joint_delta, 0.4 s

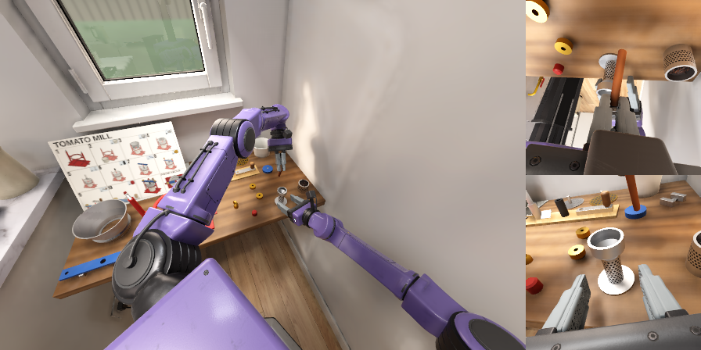R joints 73 -4 75 66 120 4 -43, 497 286 36, 20 90 -38, 98 -22 0, 60. L joints 111 23 0 40 54 -126 74, 557 374 131, -37 -46 -81, 77 -63 1, 9. Torso joints 685. Head 43 44. Camera 110 56 624, 52 49 -70, 69 -73 0

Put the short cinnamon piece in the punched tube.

R499500501500500500499500 L556583560654625430656498 E500500
